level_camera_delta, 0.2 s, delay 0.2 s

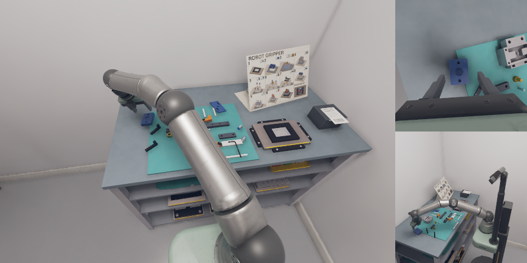R -279 564 646, 19 93 30, 98 -19 -3, 72. Base. Head -9 49. Camera 660, 0 75 66, 100 0 0

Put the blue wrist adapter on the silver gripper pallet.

R501538502501500500500 B500500500 E499500
